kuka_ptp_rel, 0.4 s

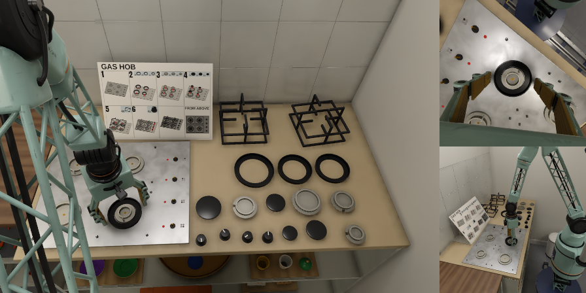R joints -8 28 138 0 14 -21, 526 72 30, 0 0 -100, -50 87 0, 126. Torso joints 101. Camera 30 -202 1005, 61 -4 -79, -3 -100 3

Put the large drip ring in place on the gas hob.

PTP_REL {A1 4.02, A2 -1.60, A3 -1.68, A4 0.12, A5 3.22, A6 -4.17}
GRIP(172.2)
